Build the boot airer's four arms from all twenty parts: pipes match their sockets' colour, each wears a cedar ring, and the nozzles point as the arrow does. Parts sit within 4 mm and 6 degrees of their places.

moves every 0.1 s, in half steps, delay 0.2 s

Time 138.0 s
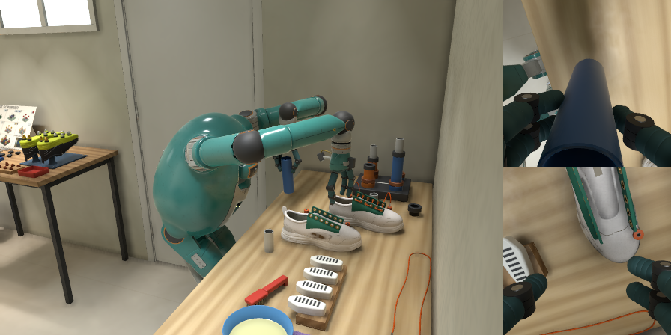C519 R564628546501600500565499576064t500459646i512540647m488540647e491577516 L531636640500600500576500435036t500527645i512474647m488473646e571585701

B505511425
B505510428
B505509432
B504509437
B504508442
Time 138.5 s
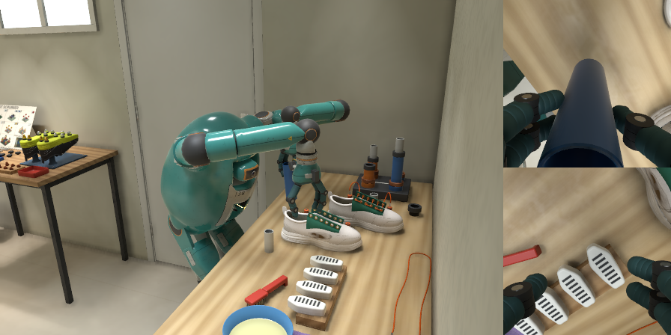C519 R532628520501600500586499551064t500459646i512540647m488540647e457577514 L531636620500600500551500414036t500527645i512474647m488473646e588585669

B503507448
B503507454
B503506461
B502504468
B501503475
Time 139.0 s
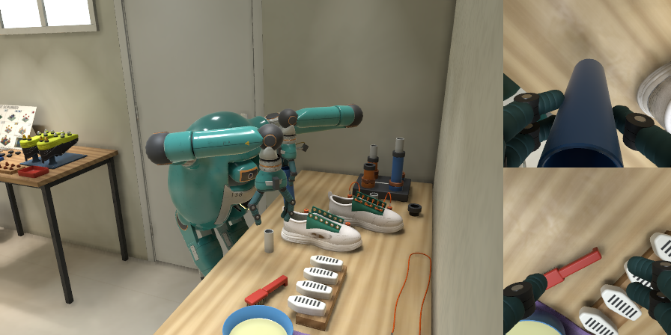C519 R507628509501600500595499531064t500459646i512540647m488540647e433577520 L528636607500600501531500405036t500527645i512474647m488473646e593585643

B501502483
B501502491
hold
hold
hold
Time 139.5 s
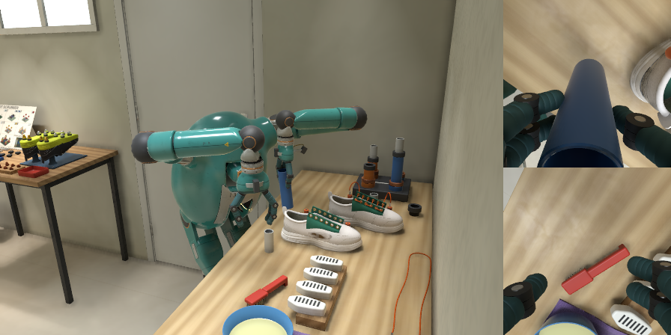C519 R496628506501600500597499523064t500459646i512540647m488540647e424577523 L526636602500600500523500403036t500527645i512474647m488473646e594585632

hold
L517486510500494500500
L538470522500488500500
L557454533500484500500
L567446539499480502500
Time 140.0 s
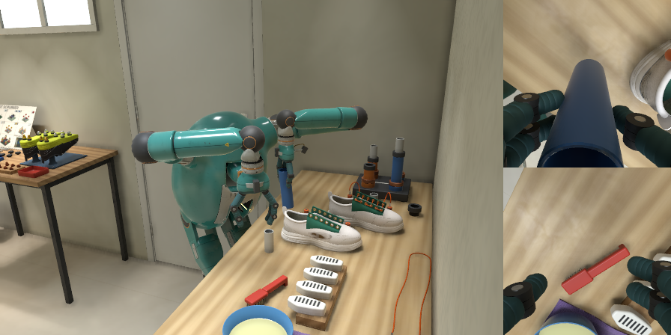C519 R497628506501600500597499523064t500459646i512540647m488540647e424577524 L527635603500600500525500403036t500527645i512474647m488473646e595584634

L573442542499478502500
L573442545500478500500
L576446544502476501500
L579452546502476501500
L583460548500474500500
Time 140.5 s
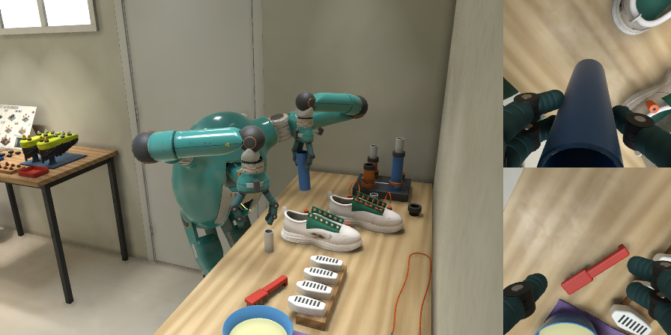C519 R497628507501600500597499523064t500459646i512540647m488540647e424577524 L546620614499600499543500410036t500527645i512474647m488473646e602578662

L585468549498472499500
L586476550498472499500i500511497
L588482551500472500500
L588486551500472500500
L590488552498472499500
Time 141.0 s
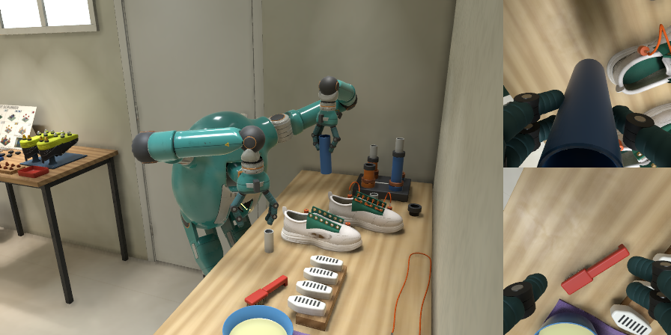C519 R497628507501600500597499523064t500459646i512540647m488540647e424577524 L569610627497600497564500423036t500527645i512474647m488473646e597576694

L590488552498472499500
L590486552500472500500e467496548
L588486551500472500500e475500534
L588488551498474499500e479500527
L590488552498474499500e484500519
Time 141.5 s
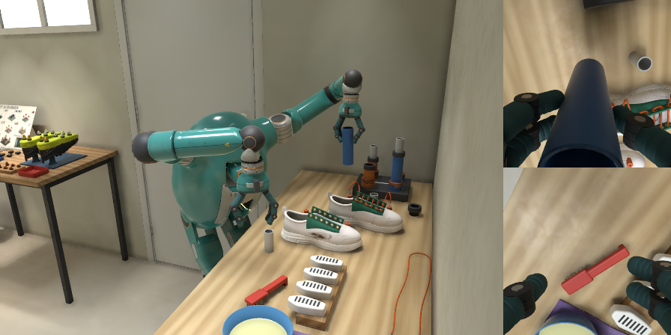C519 R497628507501600500597499523064t500459646i512540647m488540647e424577524 L594606642497600496582500443036t500527645i512474646m488473646e586574714

L590486552498472499500
L588488551498472499500
L589488550498472499500
L591494551500472500500
L591502551500472500500
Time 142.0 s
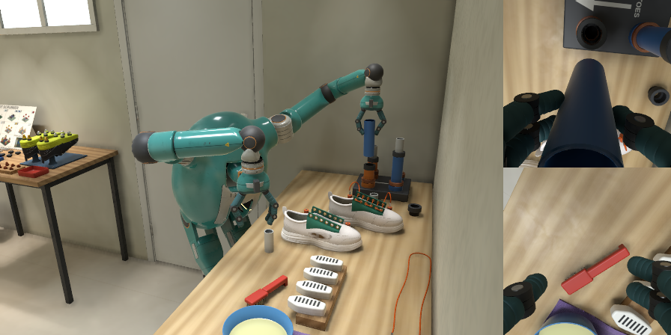C519 R497628507501600500597499523064t500459646i512540647m488540647e424577523 L619603657498600493594500467036t500527645i512474646m488473646e582574719

L587518549498472499500
L584536547498474499500
L577552543498476499500
L570564539498478499500
L563568535498480499500
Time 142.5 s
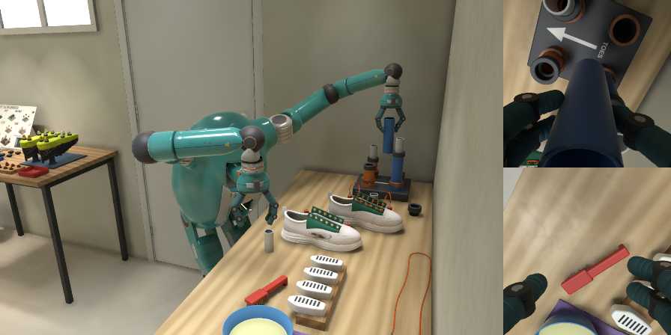C519 R497628507501600500597499523064t500459646i512540647m488540647e424577523 L643606671499600491600501492036t500527645i512474646m488473646e585574715

L556568531499484497500
L537560519499488497500
L517546510
L505526503500498500500
hold
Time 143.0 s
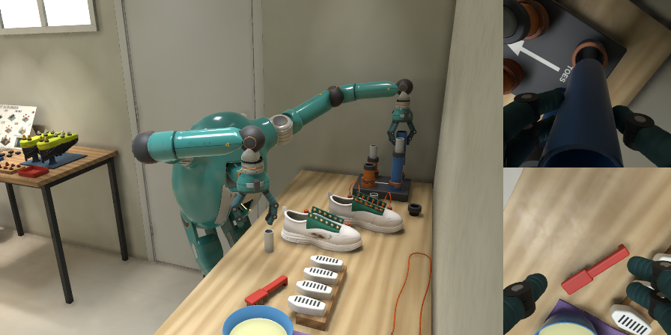C519 R497628507501600500597499523064t500459646i512540647m488540647e424577523 L659624680501599489600500509036t500527645i512474646m488473646e589576712

hold
hold
L500508504501500503500
L498516508500500504500
L498522503500500504500
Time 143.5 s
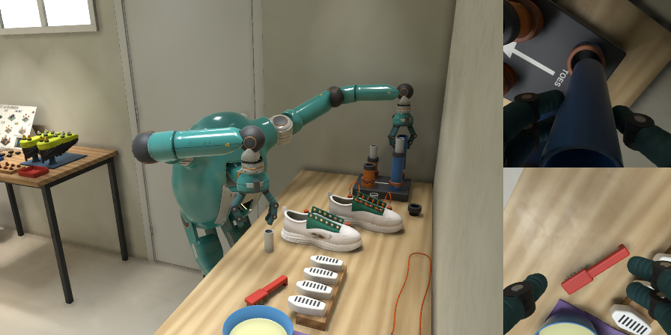C519 R497628507501600500597499523064t500459646i512540647m488540647e424577524 L660627680501599490599500510036t500527645i512474646m488473646e589577712

L499522502
L500522500
L499522502
L500522500
L500522500
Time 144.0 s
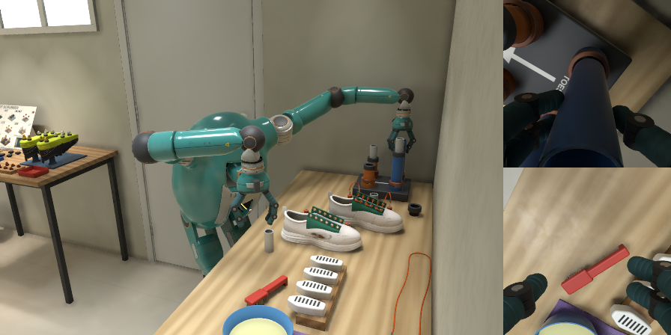C519 R497628507501600500597499523064t500459646i512540647m488540647e424577523 L659632681498599490599503510036t500527645i512474646m488473646e589577711

L500524500
L500526500
L498526499
L500522500
L500512500t500488497
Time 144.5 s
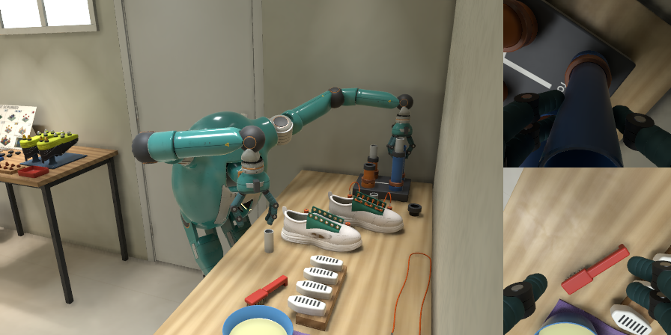C519 R497628507501600500597499523064t500459646i512540647m488540647e424577524 L659640681498599490599503510036t500527645i512474646m488473646e590578711

hold
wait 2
Lt500494498i500505498m500505499
L500502500t500499500i500500501m500500501
Lt500501500i500498500m500498500
Lt500502500i500497500m500497500
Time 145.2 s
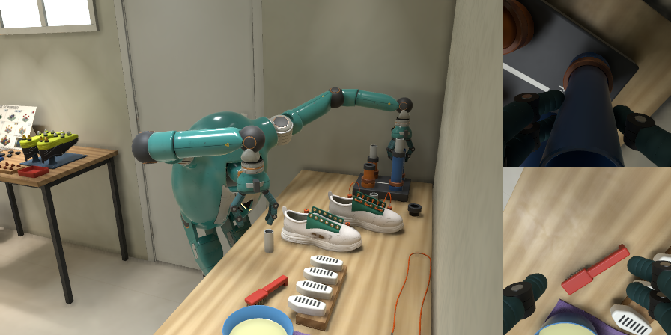C519 R497628507501600500597499523064t500459646i512540647m488540647e424577524 L659642681499599490599503510037t500528646i512474646m488473646e590578711

Lt500504500i500496500m500496500
L500496500t500508500i500492500m500492500
L500472500t500512500i500489500m500489500
L500444500m500491500
L501418498t500506500
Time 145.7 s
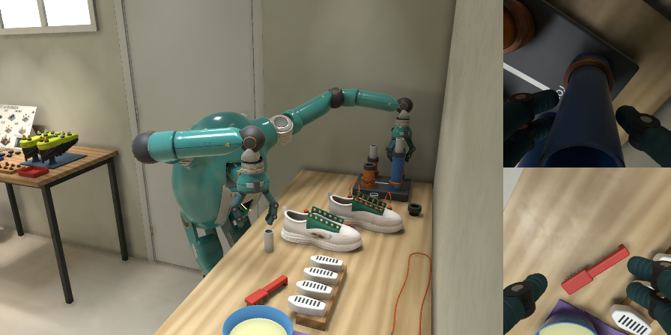C519 R497628507501600500597499523064t500459646i512540647m488540647e424577523 L659642681498599490599503510046t500532646i512470647m488469647e590578711

L501400494
L500396484500498500500
L497398470503496499500
L496404451503492499500
L494416434503490499500e531502439
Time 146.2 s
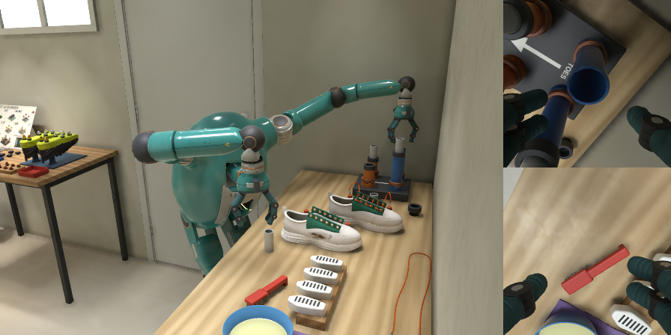C519 R497628507501600500597499523064t500459646i512540647m488540647e424577523 L659620680499599489599503511064t500541646i512461646m488460647e591577709

L492444414504486500500e528494436
L490464394506482501500e520486433
L489494392506482501500
L489518396505482499500
L491546404504484500500
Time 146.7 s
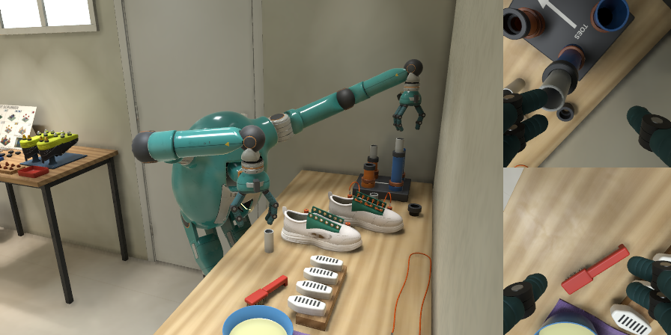C519 R497628507501600500597499523064t500459646i512540647m488540647e424577524 L657601657499600493597502524064t500541646i512461646m488460647e598577694

L492566414502488501500
L494580427502488501500
L493588436503490499500
L492592442503490499500
L493594445502490501500
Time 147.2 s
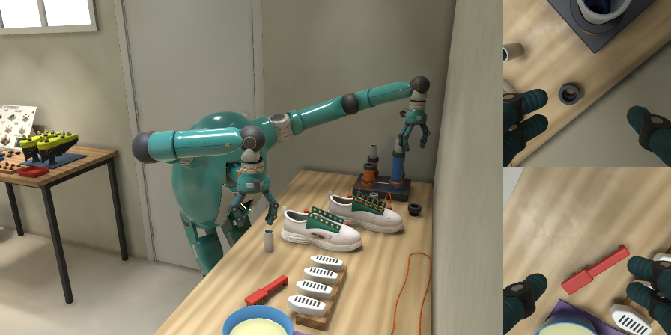C519 R497628507501600500597499523064t500459646i512540647m488540647e424577524 L654617633500600498593501537064t500541646i512461646m488460647e601580683

L495598449502492501500e509526473
L495598453500492500500e508524475
L495596458500494500500
L494594462502494501500
L498576468500494500500
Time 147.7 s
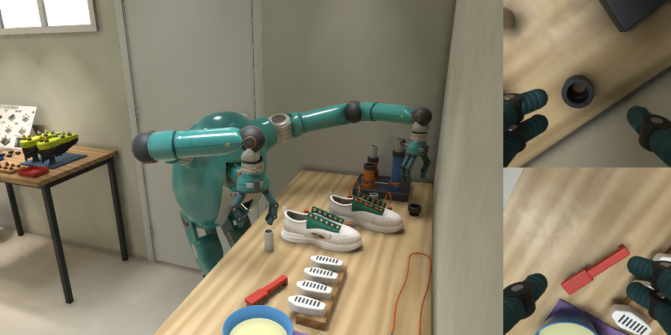C519 R497628507501600500597499523064t500459646i512540647m488540647e424577524 L653643619500600500589500545064t500541646i512461646m488460647e604588677

L499556478
L499528490
L499508497500500500500
hold
hold
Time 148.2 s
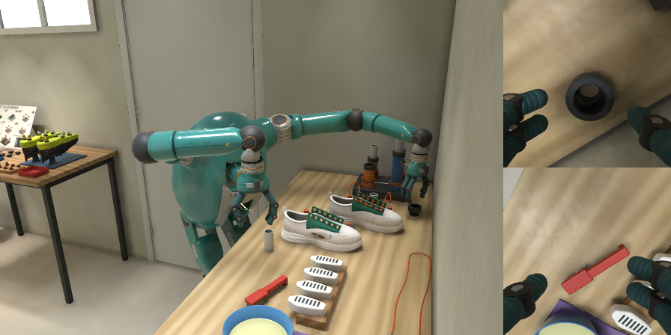C519 R497628507501600500597499523064t500459646i512540647m488540647e424577524 L652659613500600500588500547064t500541646i512461646m488460647e605595671

L503522499t500497500i500502500m500503500
L503544499t500496500i500503500
L502550501t500497500i500502500
L500544500t500495500i500504500m500504500
L500526500t500500499i500501500m500501500
L500508500
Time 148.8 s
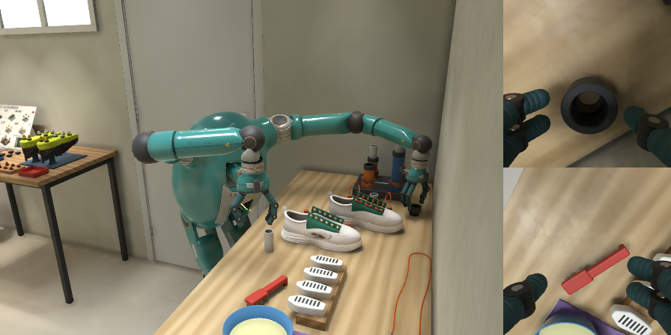C519 R497628507501600500597499523064t500459646i512540647m488540647e424577524 L653666613500600501588500547059t500538646i512463646m488462647e605598670

Lt500502500i500499500m500499500
hold
Lt500496500i500504500m500504500
L500500500500498500500t500495500i500505500m500505500
Lt500495500m500505500
Lt500495500i500505500m500505500
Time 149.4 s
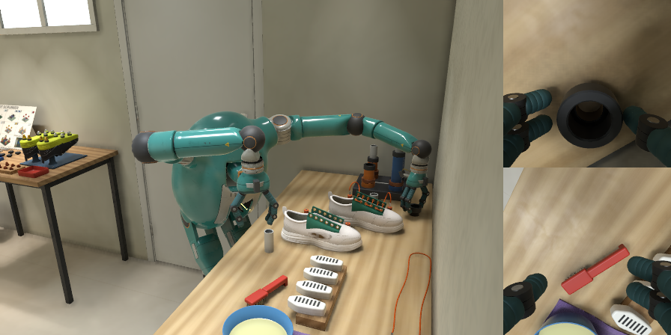C519 R497628507501600500597499523064t500459646i512540647m488540647e424577524 L652669613500600501588500547055t500537645i512465646m488465647e605599669

Lt500495500i500505500m500505500
Lt500495500i500505500m500505500
Lt500501500i500505500m500501500
Lt500496499i500503499m500504499
L502496501500502500500t500490498i500506499m500507498
L501474503t500484496i500508498m500510497
L501446505500502500500
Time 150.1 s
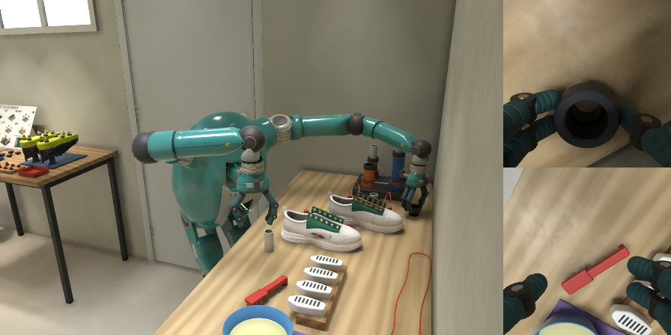C519 R497628507501600500597499523064t500459646i512540647m488540647e424577524 L652669613500600500588500548045t500533646i512471647m488470647e605599669

L501420514500506500500i500510498m500511498
L502406524500510500500
L502400532500512500500
L503398534500514500500
L504398537500514500500
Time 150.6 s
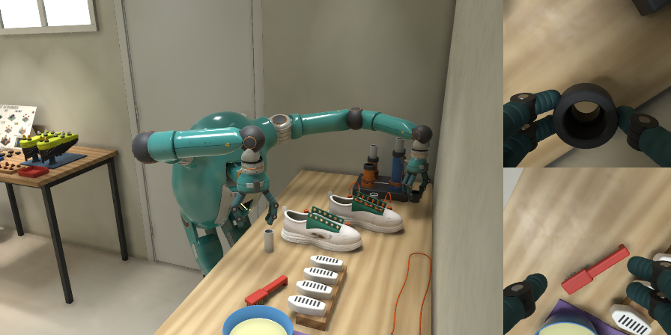C519 R497628507501600500597499523064t500459646i512540647m488540647e424577524 L653653616500600500590500544042t500530645i512471646m488471647e605593673

L505400540502514501500
L503402543502518501500
L503404546500520500500
L506406550500520500500
L505410551500520500500
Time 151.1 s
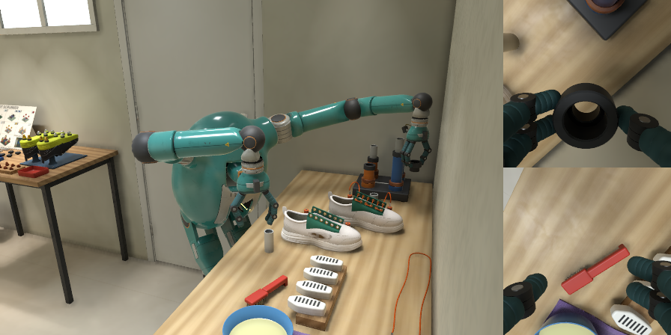C519 R497628507501600500597499523064t500459646i512540647m488540647e424577524 L654625627500600500595500530042t500530645i512471646m488471647e603584679

L504422549501518498500
L505434547503516499500e489466503
L506444550502518501500e484458507
L506454561500526500500e482464522
L506470577500532500500e483476537
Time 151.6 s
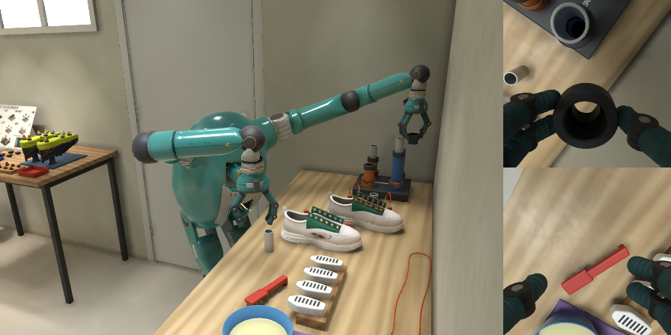C519 R497628507501600500597499523064t500459646i512540647m488540647e424577524 L655602640500600500599500513042t500530645i512471646m488471647e600576681

L506490585500536500500e483488548
L507508587501536498500e488504556
L508530586501534498500e490520561
L507550583502530501500
L506566573502526501500
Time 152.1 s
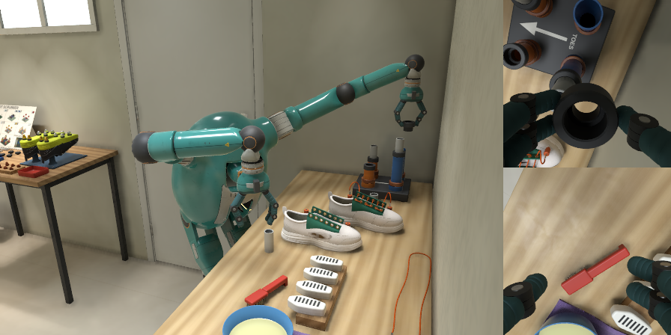C519 R497628507501600500597499523064t500459646i512540647m488540647e424577524 L656597661501600500599499483042t500530645i512471646m488471647e596571692

L505572559500522500500
L503562539500516500500
L500544521500510500500
L499522506
L501506503
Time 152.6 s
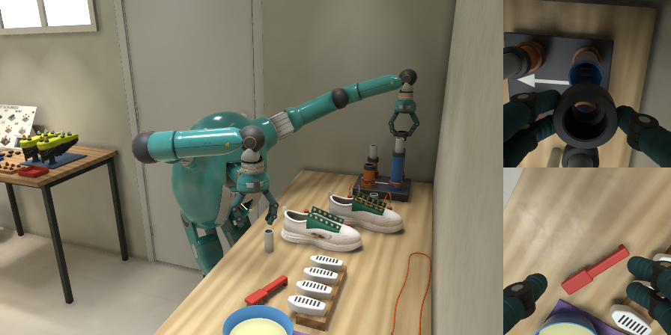C519 R497628507501600500597499523064t500459646i512540647m488540647e424577524 L658613679500600501592500461042t500530645i512471646m488471647e593578706

hold
hold
L503512502
L506526506502500501500
L506528506
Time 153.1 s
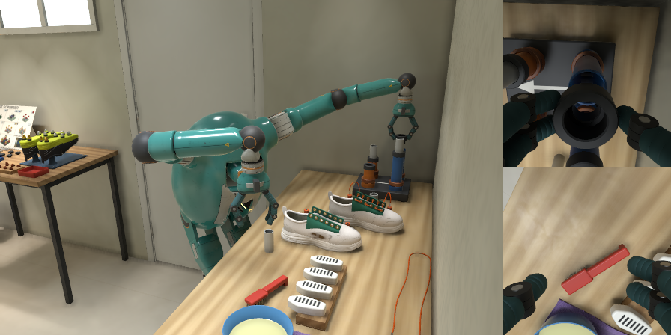C519 R497628507501600500597499523064t500459646i512540647m488540647e424577524 L658616680500600500591500459042t500530645i512471646m488471647e592579708

L502524501
L500522500
L500522500
L500522500
L500522500
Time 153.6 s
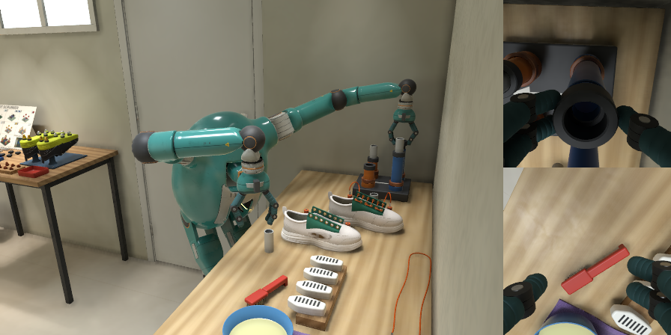C519 R497628507501600500597499523064t500459646i512540647m488540647e424577524 L659623681500600501591501459042t500530645i512471646m488471647e592580709

L500514500
hold
hold
hold
L500502500500498500500t500493499i500505499m500506499
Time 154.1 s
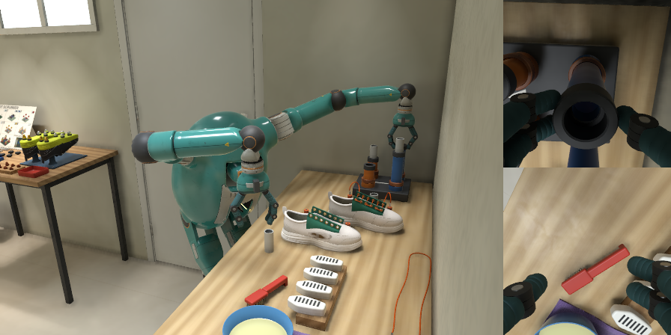C519 R497628507501600500597499523064t500459646i512540647m488540647e424577524 L659627681500600501591501459042t500530645i512471646m488471647e591580710

Lt500501500i500501500m500501500
Lt500502500i500498500m500498500
Lt500502500i500497500m500497500
L502502501500502500500t500503500i500496500m500496500
L500496500t500508500i500492500m500492500
L498474499t500508500i500491500m500492500
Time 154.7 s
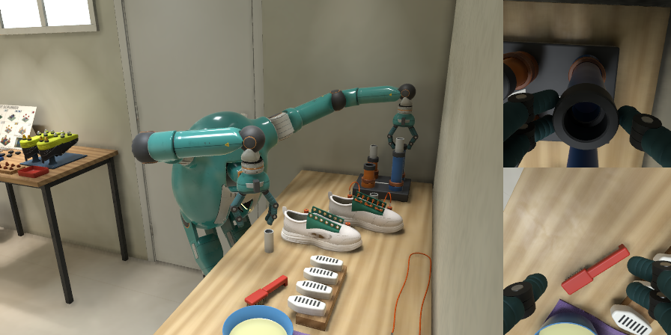C519 R497628507501600500597499523064t500459646i512540647m488540647e424577524 L659627681500600501592501460046t500532645i512470647m488469647e591580710

L494448494i500493500
L482428483
L467420469
L453430461
L446444454
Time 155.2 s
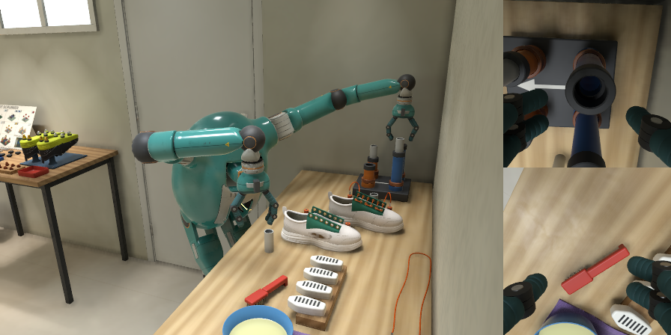C519 R497628507501600500597499523064t500459646i512540647m488540647e424577524 L657617679500600501591500459063t500540645i512461647m488461647e592579709

L452462458
L464478467
L468488475e494494503
L472492477e491488504
L472492477e495490501
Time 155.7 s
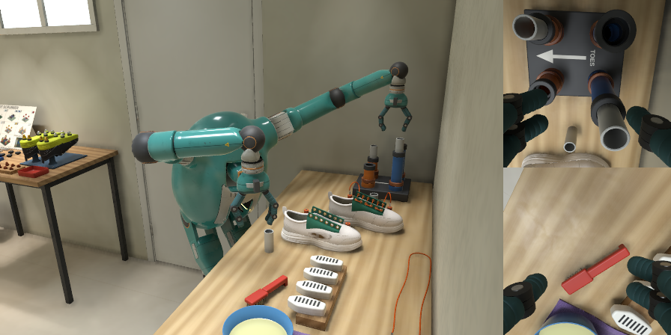C519 R497628507501600500597499523064t500459646i512540647m488540647e424577524 L644603668500600501591500459063t500541645i512460647m488460647e591578709

L464492470e495492501
L447496453500500500500
L430502438
L421510433
L419518432
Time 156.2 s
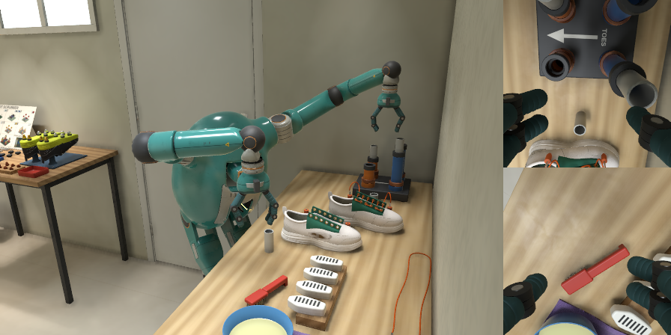C519 R497628507501600500597499523064t500459646i512540647m488540647e424577524 L633602658500600501591500459063t500541645i512460647m488460647e590576710

L421524433
L421524433
L422524431
L424524432
L423526434
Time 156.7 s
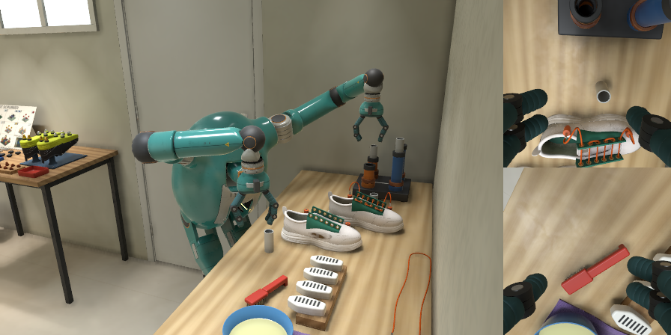C519 R497628507501600500597499523064t500459646i512540647m488540647e424577524 L610607640501600502591500459063t500541645i512460647m488460647e592576707

L421526433
L421524433e525506438
L424524432
L424524432
L423526434
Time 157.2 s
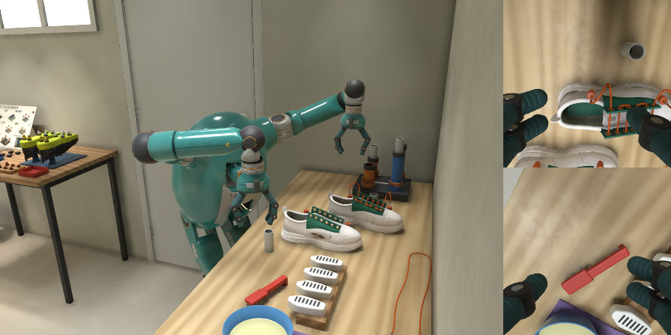C519 R497628507501600500597500523064t500459646i512540647m488540647e424577523 L591613623501600502591500459063t500541645i512460647m488460647e598578693

L421524433
L422524431497500501500
L424524432
L423524434499500502500e490504402
L423524434
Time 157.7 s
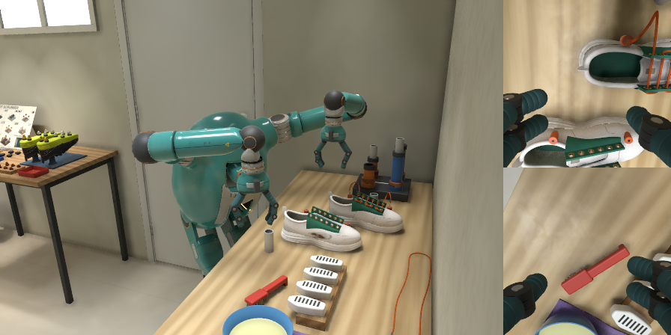C519 R497628507501600500597500523064t500459646i512540647m488540647e424577523 L567621602501600501591499459063t500541645i512460647m488460647e603581667

L421524433
L422526431
L424524432499500502500
L423524434
L421524433
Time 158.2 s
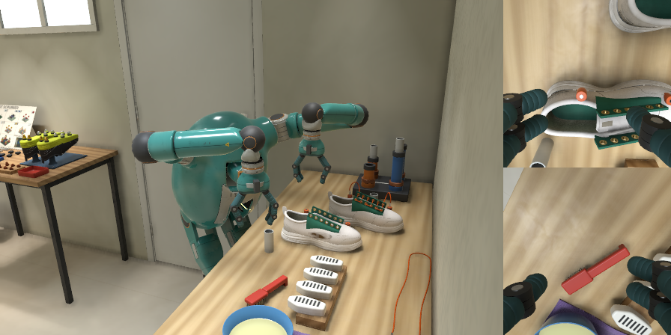C519 R497628506501600500597500523064t500459646i512540647m488540647e424577524 L545628583501600501591500459063t500541645i512460647m488460647e597584638

L421524433
L421524433
L423528434
L426534436
L434548443
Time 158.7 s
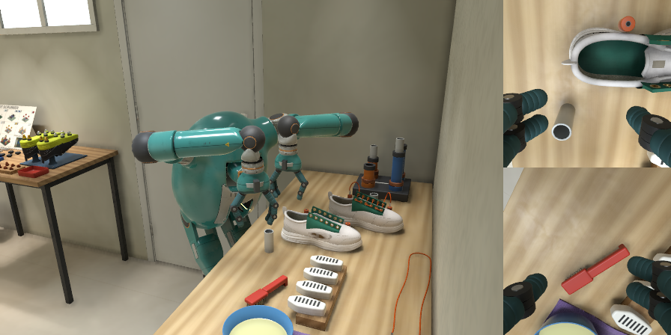C519 R497628507501600500597500523064t500459646i512540647m488540647e424577524 L523634565501600501591500459063t500541645i512460647m488460647e581586614

L444558453
L461554468
L477542480
L491522492
L498506499499500502500
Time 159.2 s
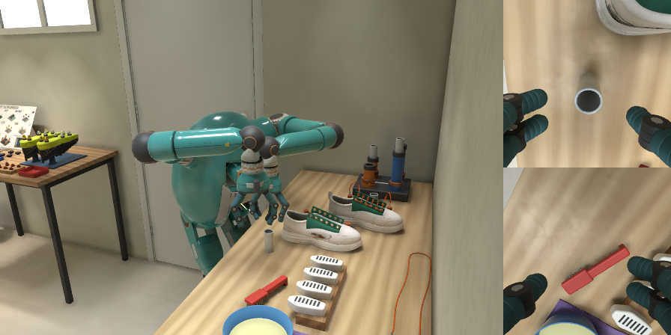C519 R497628506501600500597499523064t500459646i512540647m488540647e424577524 L508648552501600501591499459063t500541645i512460647m488460647e566593600

hold
hold
L503516499t500495500i500505500m500505500
L505534496t500492500i500508500m500508500
L502542497t500496500i500503500m500503500
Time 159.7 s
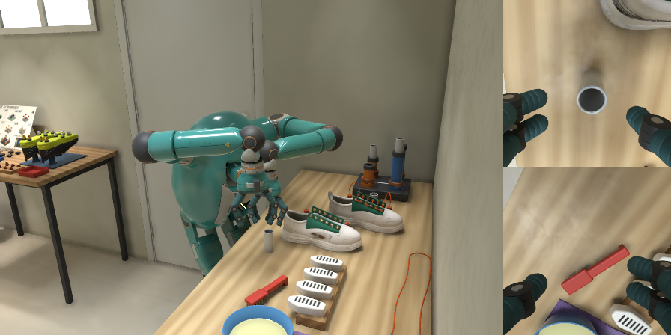C519 R497628507501600500597499523064t500459646i512540647m488540647e424577524 L508650551500600500591500459063t500541645i512460647m488460647e565595600

L501542498t500498500i500502500m500503500
L500538500t500495500i500505500m500505500
L499532502t500495500i500505500
L500518500t500495500i500505500m500505500
L500506500i500502500
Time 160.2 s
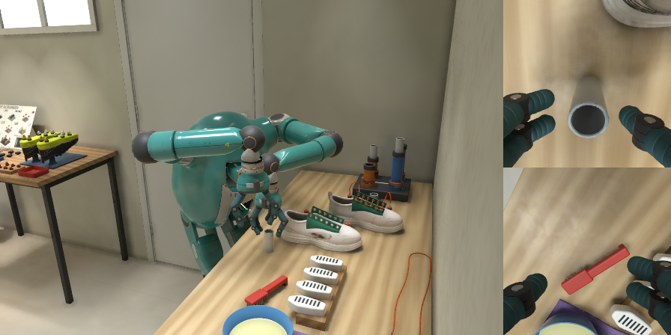C519 R497628507501600500597499523064t500459646i512540647m488540647e424577524 L508661551500600500591500459049t500533645i512467647m488467647e565600600

Lt500492499i500506499m500506499
Lt500497500i500502500m500503500
Lt500498500i500503500m500503500
L500500500500498500500t500496500i500504500m500505500
Lm500505500
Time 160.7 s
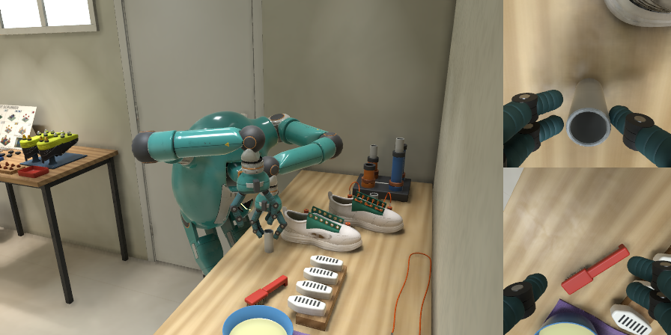C519 R497628507501600500597499523064t500459646i512540647m488540647e424577524 L508662551500600500591500459036t500526645i512473646m488474647e565602600

Li500505500m500505500
Lt500496500i500504500m500505500
Lt500501500i500504500m500502500
Li500504500m500500499
Li500504500
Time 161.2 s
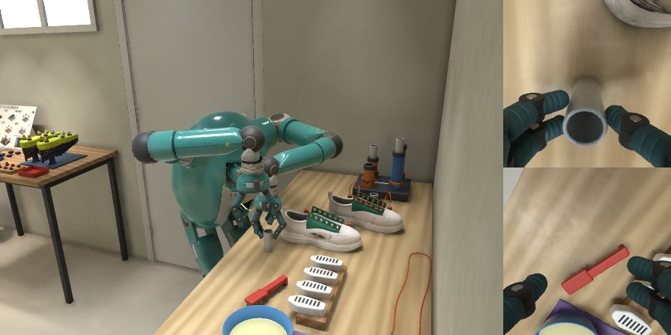C519 R497628507501600500597499523064t500459646i512540647m488540647e424577524 L508662551500600500591500460027t500523645i512478646m488478647e565602600

Li500504500
Li500505500
Lt500498500i500501500
L500494500t500494499i500503499m500503500
L502472501
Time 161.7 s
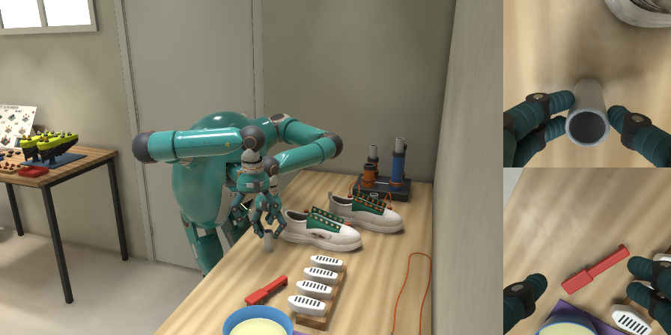C519 R497628507501600500597499523064t500459646i512540647m488540647e424577524 L508662551500600500591500460027t500525645i512482647m488478646e565602600

L503446502t500494498i500504498m500504499
L508420507t500494498i500506498m500505499
L511404513500502500500t500493498i500507498m500506499
L517396519t500492498i500508498m500507499
L524398526
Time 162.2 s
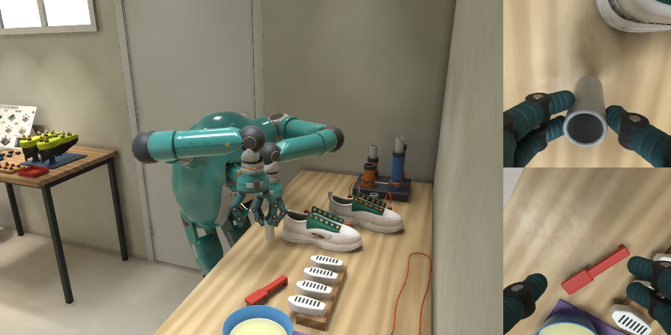C519 R497628507501600500597499523064t500459646i512540647m488540647e424577524 L509651552500600500591500460025t500522645i512482646m488479646e566596600

L534406536m500506498
L545418545t500491497
L559438558t500490497m500506498e553460556
L569458568501500498500t500489496i500508497m500507497e561450575
L574476576t500488496i500509497m500508497e564466584
